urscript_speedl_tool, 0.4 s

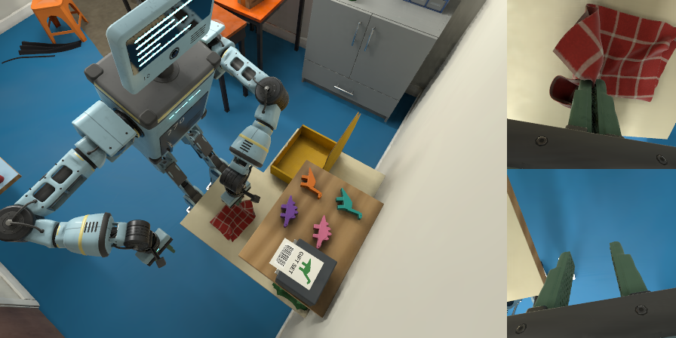R -347 1051 202, 15 98 -11, -60 0 -80, 40. L -98 1069 413, -1 100 1, -68 0 -74, 3. Base. Camera 1936, -3 89 46, 100 3 0

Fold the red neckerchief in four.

speedl(in_tool([0.000, 0.000, 0.000, 0.00, 0.00, 0.00]), a=5) # right
rq_move(163) # right
speedl(in_tool([-0.029, 0.003, 0.002, 0.00, 0.00, 0.00]), a=5) # left
rq_move(243) # left
set_base([0.025, 0.000, 0.000])
